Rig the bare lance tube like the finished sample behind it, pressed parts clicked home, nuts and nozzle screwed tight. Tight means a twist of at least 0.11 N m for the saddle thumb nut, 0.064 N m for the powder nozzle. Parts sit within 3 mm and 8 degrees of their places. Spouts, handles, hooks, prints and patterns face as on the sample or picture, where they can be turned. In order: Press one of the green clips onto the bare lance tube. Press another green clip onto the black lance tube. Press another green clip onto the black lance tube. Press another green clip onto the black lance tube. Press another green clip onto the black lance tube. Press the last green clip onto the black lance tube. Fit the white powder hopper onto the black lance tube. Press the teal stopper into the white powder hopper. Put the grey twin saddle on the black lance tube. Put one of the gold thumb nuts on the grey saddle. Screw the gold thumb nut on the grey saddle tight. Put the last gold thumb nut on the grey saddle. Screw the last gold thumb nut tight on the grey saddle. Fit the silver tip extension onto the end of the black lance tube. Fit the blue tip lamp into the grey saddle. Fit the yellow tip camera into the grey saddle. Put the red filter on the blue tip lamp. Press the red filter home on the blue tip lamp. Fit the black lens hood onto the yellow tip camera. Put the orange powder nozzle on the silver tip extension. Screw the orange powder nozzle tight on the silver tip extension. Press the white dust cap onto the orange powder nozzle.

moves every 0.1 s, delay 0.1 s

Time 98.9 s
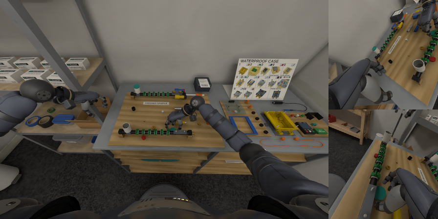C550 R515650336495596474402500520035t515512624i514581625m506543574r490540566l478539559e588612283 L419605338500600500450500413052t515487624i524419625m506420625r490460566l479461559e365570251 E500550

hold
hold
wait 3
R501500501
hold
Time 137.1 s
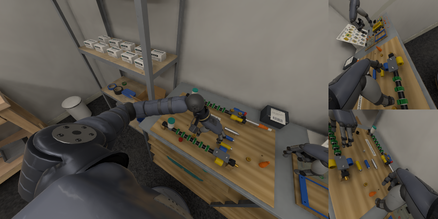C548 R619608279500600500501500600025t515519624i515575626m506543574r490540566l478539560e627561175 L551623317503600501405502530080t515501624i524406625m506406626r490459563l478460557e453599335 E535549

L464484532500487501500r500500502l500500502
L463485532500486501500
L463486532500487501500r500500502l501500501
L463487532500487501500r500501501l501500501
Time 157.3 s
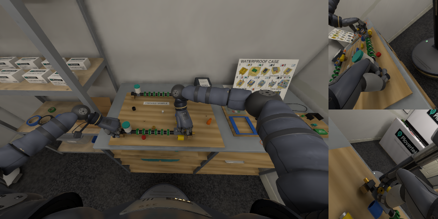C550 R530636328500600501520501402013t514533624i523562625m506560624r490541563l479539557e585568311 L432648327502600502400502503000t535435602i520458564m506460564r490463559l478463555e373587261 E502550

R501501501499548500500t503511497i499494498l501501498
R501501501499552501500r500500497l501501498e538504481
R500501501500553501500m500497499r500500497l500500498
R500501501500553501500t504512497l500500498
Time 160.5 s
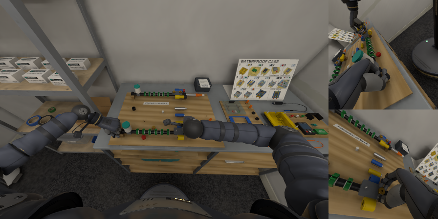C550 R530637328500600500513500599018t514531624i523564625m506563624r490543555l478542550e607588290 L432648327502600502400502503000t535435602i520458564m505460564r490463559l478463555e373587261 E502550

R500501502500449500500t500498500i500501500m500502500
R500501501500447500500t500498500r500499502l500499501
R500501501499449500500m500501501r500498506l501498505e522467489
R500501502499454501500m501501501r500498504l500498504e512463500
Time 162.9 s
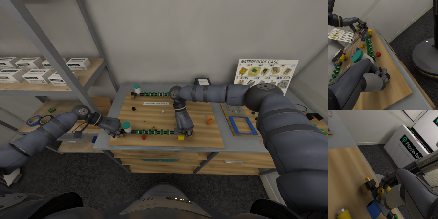C550 R530637328499600500543500410024t514528624i523567625m506566625r490540566l479539560e579561314 L432648327502600502400502503000t535435602i520458564m505460564r490463559l478463555e373587261 E502550

hold
R500501502500500500500
hold
hold
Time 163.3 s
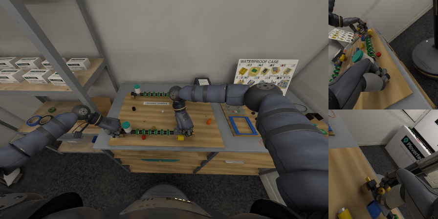C550 R530637328500600500543500410024t514528624i523567625m506566625r490540566l479539560e579561314 L431648327502600502400502503000t535435602i520458564m505460564r490463559l478463555e373587261 E502550

R499501502500502500500t501505500i500496500m500495500
R499501502500505500500
R500501502499505500500m500495500
R500501502499503500500t501500500m500499500
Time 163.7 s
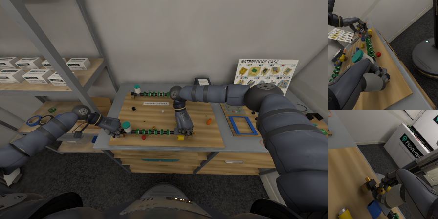C550 R530637328500600501539501408017t515531624i523563625m506562625r490540566l479539560e579562314 L432648327502600502400502503000t535435602i520458564m505460564r490463559l478463555e373587261 E502550

R500501502500504500500t501504499m500499499l500501499
R500501501500507500500t501508497i500498499m500497498r500500497l501500497
R500500501500517500500t500505499i500499500m500499499
R500500501500528500500t501505499m500499500l501500497e516501495
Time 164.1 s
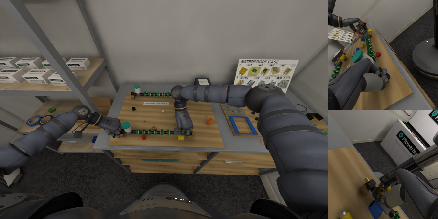C550 R530637328500600501526501403015t514532624i524562625m506561624r490540564l479539558e581563313 L432648327502600502400502503000t535435602i520458564m505460564r490463559l478463555e373587261 E502550

R500501501500540500500t501506499i500499500m500499500r500500497l500500497
R500501501500548500500t502508498i500498499m500498499e534502486 Lm500499503
R501501501499552501500t502509498i499497499m500497499r500500497l500500498
R501501501499553501500t503510497m500496499r500500497l501501498
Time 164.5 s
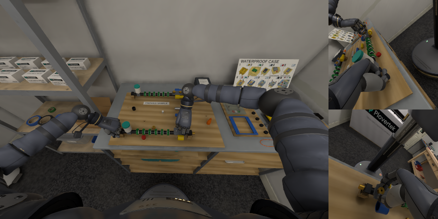C550 R530636328500600501470501405014t514532624i524562625m506561624r490540561l479539555e590563309 L432647327502600502400502503000t535435602i520458564m505460564r490463559l478463555e373587261 E502550

R500500501499553501500t503511496i499497499m500496498l501501498e540498476 Lm500498503
R500500500500553500500r500501497l500501498
R499501500500553500500t503512497i500495499m499495498
R499500500500551501500r499501498l500501499e531490475
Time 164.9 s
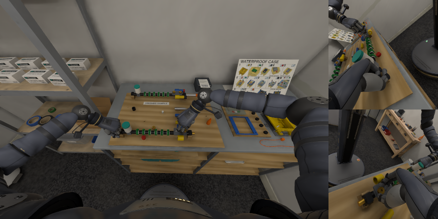C550 R530637328501600501411501454013t514533623i523562625m507560624r491541558l479540552e607563299 L431648327502600502400502503000t535435602i520458564m505460564r490463559l478463555e373587261 E502550

R499500500500543501500r499501499l500501499e520481484
R499500500500533501500
R499501501500529501500e505480496
R498501500500528501500r500501499l500501499
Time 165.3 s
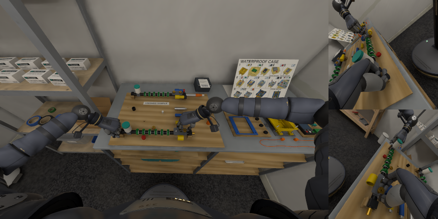C550 R530637328501600500401501512013t514533624i524562625m506560624r490542557l478541551e616557292 L431648327502600502400502503000t535435602i520458564m505460564r490463559l478463555e373587261 E502550

R498500500500527500500e506498494 Lm501498503e502504502
R498500500499526500500
R498500500500526501500
R497501500500528501500
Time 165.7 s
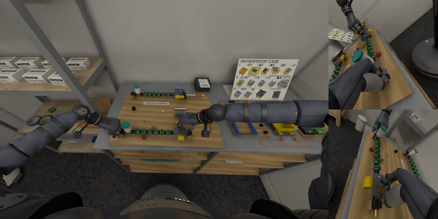C550 R530637328500600500415500553013t514533624i524561625m506559624r490543556l478542551e619557289 L431648327502600502400502503000t535435602i520458564m506459564r490463559l478463555e372587261 E502550

R497501500500535500500
R497500501500542500500
R497500502500547500500e487530508 Lm499499504
R497500502501550500500
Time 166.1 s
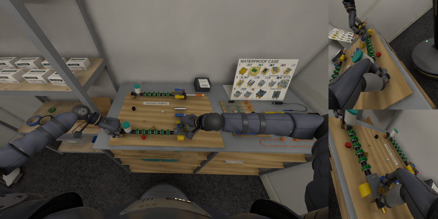C550 R530637328500600499460501591013t514533624i524561625m506559624r490543556l478542551e617569288 L431648327502600502400502503000t535435602i520458564m506460564r490463559l478463555e372587261 E502550

R497500502501552500500e466528523
R497500502501552500500
R497500502501543500500
R497500502500530500500e473515514
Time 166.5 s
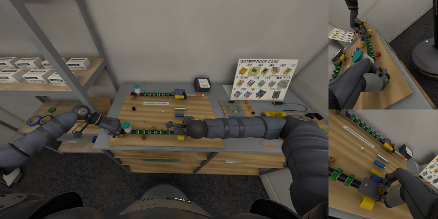C550 R530637327500600500530500595013t514533624i524561625m506560624r490543556l478542551e603581296 L431648327502600502400502503000t535435602i520458564m505460564r490463559l478463555e373587261 E502550

R498500503500516500500
R498500503
hold
hold
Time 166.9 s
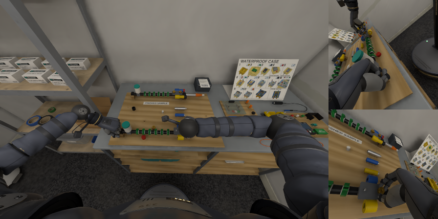C550 R530637327500600500543500590013t514533624i524562625m506560624r490543556l478542551e600582298 L431648327502600502400502503000t535435602i520458564m505460564r490463559l478463555e373587261 E502550

R498500503500497500500t503507498i499497499m500497499 Lm501498503
R498500503500493500500t500501500i500499500m500499500
R498500503500482500500t500499500i500501500m500501500
R498500503500471500500t500498500i500503500m500503500
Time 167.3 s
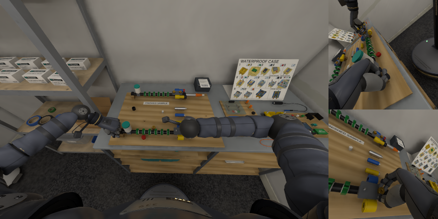C550 R530637328500600500531500595015t514532625i524562625m505560625r490543556l478542551e603580297 L431648327502600502400502503000t535435602i520458564m506460564r490463559l478463555e373587261 E502550

R499501502500460500500t500497500i500504500m500504500e532478483
R500501501500451500500t500497500i500503500
R500501501500447500500m500502500e533470478
R500501501499448500500r500499502l500499501 Lm499498502
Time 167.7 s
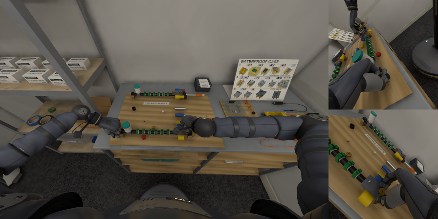C550 R530637328501600500464500593022t514528625i524566625m506564625r490543556l478542551e616570289 L431648327502600502400502503000t535435602i520458564m506460564r490463559l478463555e373587261 E502550

R500501502499454500500t501499500m500501500r500497503
R499500502500460501500m501502500r500498506l501498505e504469501
R499501502500464501500r500499504l500499503e495461511
R500500503499470500500i500501500r500500503l501498506 Lm500499503
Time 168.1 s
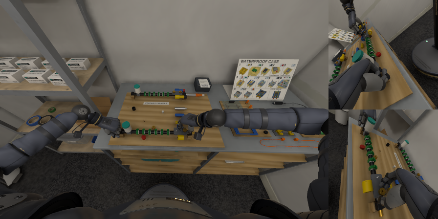C550 R530637327500600500416500554023t514528625i524566625m506566625r490540561l478540554e618556289 L431648327502600502400502503000t535435602i520458564m505459563r490463559l478463555e373587261 E502550

R501500503499475500500r500500502
R500501503500476500500r500500502l501499504e495496505
R500501503500476500500r500500502
R500501501499472500500r500500502
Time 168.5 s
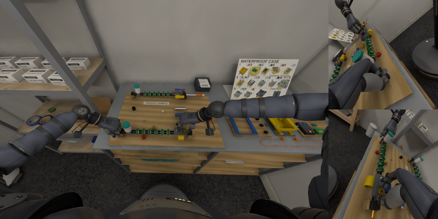C550 R530637328500600500403500525024t514528625i524566625m506566625r490540563l479539558e616550292 L432647327502600502400502503000t535435602i520458564m505459564r490463559l478463555e373587261 E502550

R499501501500466500500r500500502l500500501 Lm501499503
R499501501500462500500r500500502
R499501501500456500500
R499501502500450500500e469511524 Lm500499503
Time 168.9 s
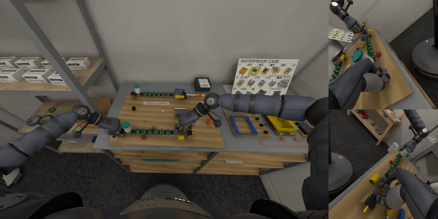C550 R530636328500600501403500474024t514528624i524566625m506566625r490540565l479539560e613558295 L431647327502600502400502503000t535435602i520458564m506460564r490463559l478463555e373587261 E502550

R499501502499448500500
R499501502500447499500e460502526
R500502501500447499500
R500501502500446499500e459496521
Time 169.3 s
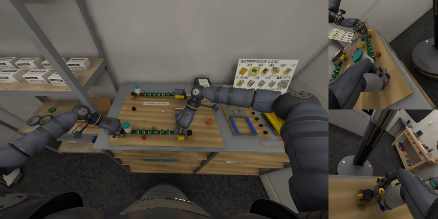C550 R530637328499600500450500414024t515527625i524567625m506566625r490540566l479539560e599562305 L431648327502600502400502503000t535435602i520458564m506460564r490463559l478463555e373587261 E502550

R500501502500446499500
R501501503501447499500
R501501503501458499500e473494510
R500501503500471499500
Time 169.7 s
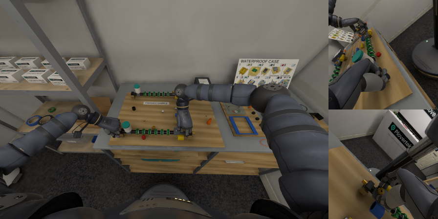C550 R530636327499600500525500403024t515527625i524567625m506566625r490540566l479539560e583561312 L432647327502600502400502503000t535435602i520458564m506460564r490463559l478463555e373587261 E502550

R500501502500484499500
R500501502
hold
Lm500498502
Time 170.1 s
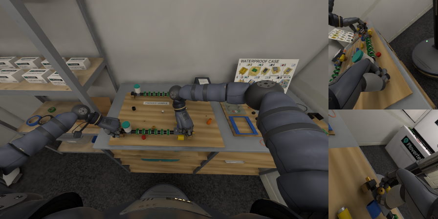C550 R530636328500600500543500410024t515527625i524567625m506566625r490540566l479539560e578559314 L431647327502600502400502503000t535435602i520458564m506460564r490463559l478463555e373587261 E502550

Rt500503500i500498500m500498500
R500501502500502500500t500506500i500496500m500496500
R500501502500504500500i500496500
R500501502500505500500i500496500m500496500
Rt501503499i499500500m499500500
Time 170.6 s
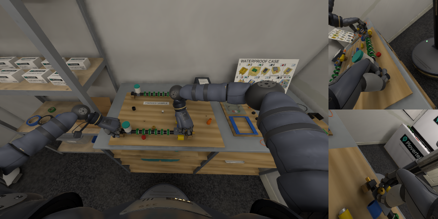C550 R530636328500600501539501408017t514531625i524562625m506562625r490540566l479539560e579560314 L432647327502600502400502503000t535435602i520458564m506459564r490463559l478463555e373587261 E502550

R500501501499504500500t501507497i499499499m500499499r500501498l500501498
R499501501499506500500t502509497i499498499m500499499r500500497l501500497 Lm499499503
R500501501500515500500t502510497m500498499
R500501501500526500500t502510497i500497499m500498499r500500497l501501497e515501495
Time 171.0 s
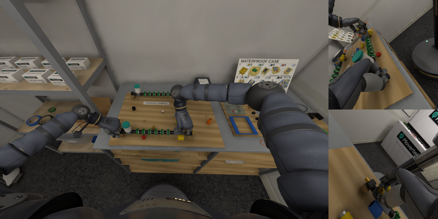C550 R530636328500600500527500404015t514533624i523562625m506562624r490540563l479539557e581560313 L432647327502600502400502503000t535435602i520458564m505460564r490463559l478463555e373587261 E502550

R500501501500537500500t502510497i500496499m500497499r500500497l501501497
R500501501500547500500t502511497e531503488
R500500501500552500500i499495499m500496499r500500497l500500498 Lm501499502
R500500501500553501500l500500498e542500479
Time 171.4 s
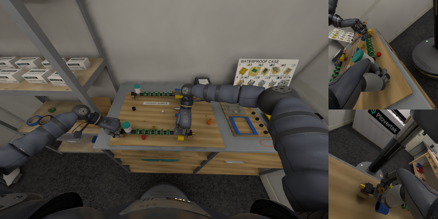C550 R530637328501600501473501404014t514533624i524562625m506561624r490540560l479540554e589561310 L432648327502600502400502503000t535435602i520458564m505460564r490463559l478463555e373587261 E502550

R500501500500553501500r500501497l500500498
R500500501500553501500t502511497l500501498
R499500501500552501500e536492474
R499501501500552501500r499501499 Lm500499503
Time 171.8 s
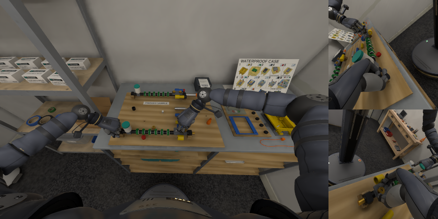C550 R530637328501600501409501459014t514533624i523562625m506561624r490541557l479541552e609560298 L431648327502600502400502503000t535435602i520458564m505460564r490463559l478463555e372587261 E502550

R498500501500544501500e521482483
R498500501500533501500l500501499e510479492
R498501501500527501500r500501499
R499501501500526500500
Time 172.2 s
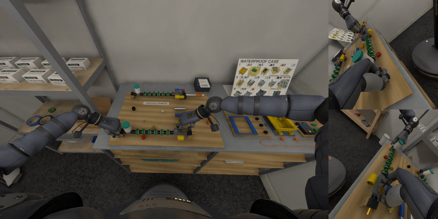C550 R530637328500600500401500513014t514533624i523562625m506561624r490542557l478542551e615552293 L431648327502600502400502503000t535435602i520458564m505460564r490463559l478463555e373587261 E502550

R499500501500524500500
R498500501500523500500e504500496
R498501501499523500500
R498500501500523501500
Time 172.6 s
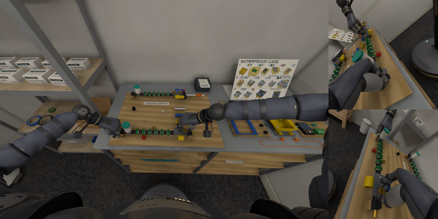C550 R530637328500600500412500547014t514533624i523561625m506561624r490542556l478542551e617551291 L431648327502600502400502503000t535435602i520458564m505460564r490463559l478463555e373587261 E502550

R498500501500525500500 Lm501498503
R498501502500532500500
R498501502500540500500
R498500502500546500500e487529508 Lm500498503
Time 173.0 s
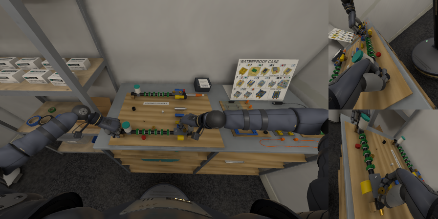C550 R530637327500600500436500576014t513533624i523561625m506561624r490542556l478542551e619560288 L431648327502600502400502503000t535435602i520458564m506460564r490463559l478463555e373587261 E502550

R498500503500551500500
R498500503500553500500
R498500503500553500500e460528525
R498500503500544499500 Lm499498504
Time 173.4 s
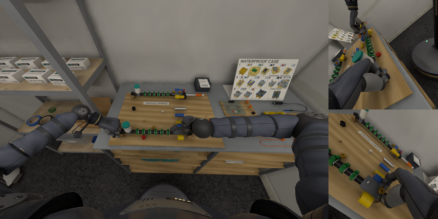C550 R530637328499600500505500600014t513533624i523562625m506561624r490542556l478542551e611573293 L431648327502600502400502503000t535435602i520458564m506460564r490463559l478463555e373587261 E502550

R498500503500531499500
R499500502500517499500t504512497r500501500
R499500502499507499500
R499500503
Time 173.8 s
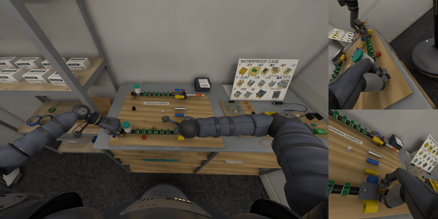C550 R530637327499600501543500590014t513533624i523562625m506561625r490543556l478542551e600580299 L431648327502600502400502503000t535435602i520458564m505459564r490463559l478463555e373587261 E502550

hold
Rt504510497 Lm500499503
R499500503500498499500t502505498i500498499m500498499
R499500503500495499500t500499500i500501500m500501500
R499500503500485499500t500498500i500502500m500502500e511489497
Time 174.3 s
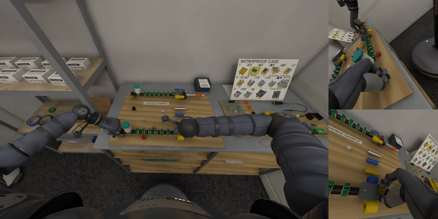C550 R530637328500600501542500591014t514533624i523562625m506561624r490543556l478542551e599580299 L431648327502600502400502503000t535435602i520458564m505460564r490463559l478463555e373587261 E502550

R499501502499474500500t500498500i500503500m500503500 Lm501499503
R500501502499463500500t501498500i500503500m500503500
R501501501500454500500e535475479
R501501501500448499500t500499500m500501500
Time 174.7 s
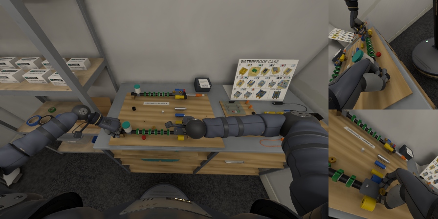C550 R530637328500600500498500600021t513529624i523565625m506565625r490543556l478542551e612572293 L432648327502600502400502503000t535435602i520458564m506460564r490463559l478463555e373587261 E502550

R501501501499447499500t500498500r500499502l500499501 Lm500498502
R500501502499452500500t501498500m500501500r500500504l501498505e517470489
R500501502499459501500r500499505l500499504
R500501502499463501500i501501500r500499503l501498504
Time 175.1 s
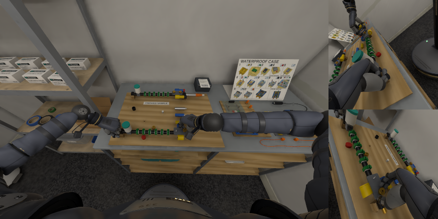C550 R530637327501600500437501578023t514528624i523565625m506565625r490542558l478541552e618562289 L431648327502600502400502503000t535435602i520458564m506460564r490463559l478463555e373587261 E502550

R499501502500469501500r500497504l500499505e489462514 Lm499499503e503504502
R500500503500476500500
R501500504500479500500r500498503e489479510
R500501503500480500500r500500502e498505502
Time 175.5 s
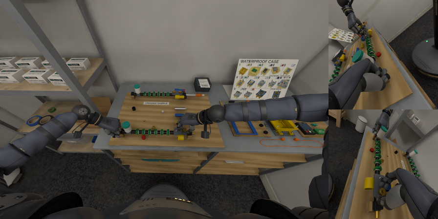C550 R530637327500600500409500541024t515527624i524566625m506566625r490540563l478539558e615547293 L431648327502600502400502503000t535435602i520458564m505460564r490463559l478463555e373587261 E502550

R499501502500480500500
R500501501499475500500r500501501e504531496
R500501501499466500500r500501501e499540499
R500501501500460500500 Lm501499502
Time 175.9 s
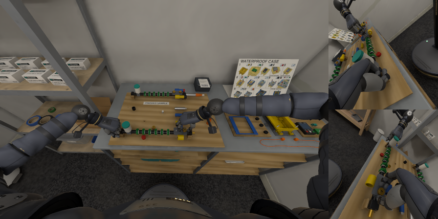C550 R530637328500600500401500510024t515527624i524566625m506566625r490540565l478539559e615553293 L431648327502600502400502503000t535435602i520458564m505460564r490463559l478463555e373587261 E502550

R499501502500454500500
R499501502500449500500
R499501502500447500500e462505528
R499501502500447499500
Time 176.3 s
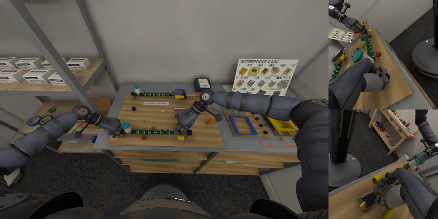C550 R530637328500600500416500446024t515527624i524566625m506566625r490540566l478539559e607564299 L431648327502600502400502503000t535435602i520458564m506460564r490463559l478463555e373587261 E502550

R499500502500447499500
R500501502500446499500e459497521
R500502502501446499500e460488519
R500501502501448498500
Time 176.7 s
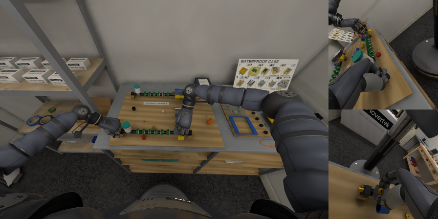C550 R530637327499600500479499402024t515527624i524566625m506566625r490540566l478539559e590564309 L432648327502600502400502503000t535435602i520458564m506460564r490463559l478463555e373587261 E502550

R500501502500459498500e474491509
R501501503500472499500 Lm499498503
R501501503500485499500
hold
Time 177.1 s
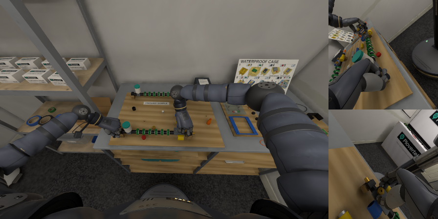C550 R530637328500600500542500409024t515527624i524566625m506566625r490540566l478539559e578560314 L432648327502600502400502503000t535435602i520458564m505460564r490463559l478463555e373587261 E502550

hold
R500501502500503500500t500503500i500498500m500498500
R500501501500505500500t500505500i500496500m500496500
R500501501500505500500 Lm501499503
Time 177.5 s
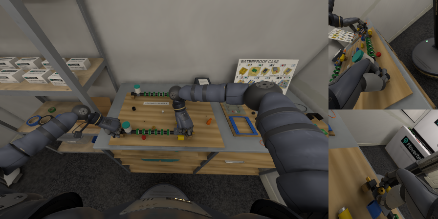C550 R530637328500600500542500409024t515528624i524566625m506566625r490540566l478539559e578560314 L432648327502600502400502503000t535435602i520458564m505460564r490463559l478463555e373587261 E502550

R499501502500503500500t500504500i500496500m500496500
R500501502500504500500t501502499i500501500m500501500
R500501501500507500500t501506498i499499499m500499499r500500499l501500499
R500501501500517500500t501508498i499498499m500498499r500500497l501500497e508500498
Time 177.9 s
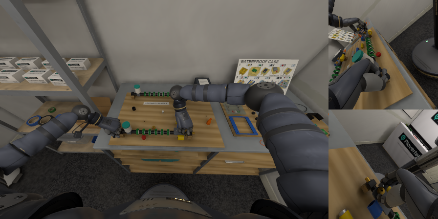C550 R530637328500600500535500406017t515531624i524563625m506563625r490540566l478539559e580561314 L432648327502600502400502503000t535435602i520458564m506460564r490463559l478463555e373587261 E502550

R500501501500528500500t501506498i499498499m500498499
R500501501500540500500t501507498r500500497
R500501501499548501500t502508498i500498500r500500497l501500498e534505486
R500500501499552501500t502510497m500498499l501500498
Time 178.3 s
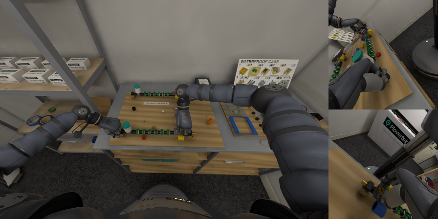C550 R530637328501600501498501400015t514532624i523562624m506562624r490540563l479539557e586562311 L432648327502600502400502503000t535435602i520458564m506460564r490463559l478463555e373587261 E502550

R500500501500553501500t502511497i500496499m499497499r500500497l500500498e540499480
R500501501500553501500t502510497r500500497l500500498 Lm500498502
R499500501500553501500t502511497i499496499m500496499l500500498
R499500501500553500500r500501497l500501498e537492473
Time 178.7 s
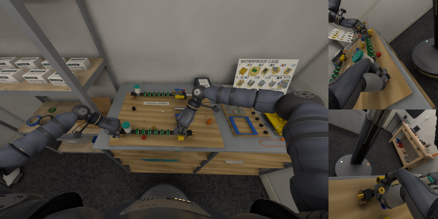C550 R530637328500600500422501437014t514533623i524561624m506561624r491540559l479539554e606562300 L431648327502600502400502503000t535435602i520458564m506460564r490463559l478463555e373587261 E502550

R499500501500551501500t503511497i499496499
R498500501500542501500i499495499l500501499e520480484 Lm499499503
R498500501500532501500r499501499l500501499
R498501501500528500500e504477498
